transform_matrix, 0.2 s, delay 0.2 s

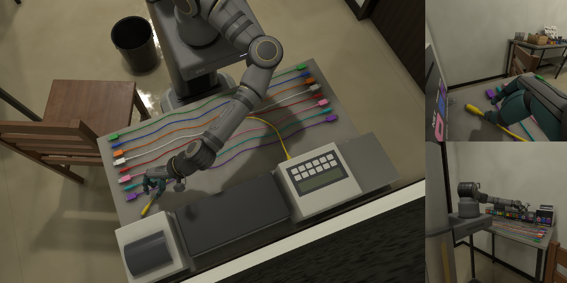R 478 -314 47, 44 -48 -76, -74 -67 0, 7, tips 12 26 105, 13 54 106, 6 37 63. Base. Camera 732 -175 974, -34 9 -94, 37 93 -5
matrix: 0.508 -0.742 0.438 0.478 -0.565 -0.670 -0.481 -0.314 0.650 -0.003 -0.760 0.047; gripper: 0.007; thumb: 0.012 0.026 0.105; index: 0.013 0.054 0.106; middle: 0.006 0.037 0.063
base: 0.000 0.000 0.000

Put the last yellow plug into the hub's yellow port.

matrix: 0.507 -0.735 0.450 0.480 -0.549 -0.678 -0.489 -0.322 0.665 0.001 -0.747 0.045; thumb: 0.012 0.025 0.105; index: 0.013 0.053 0.106
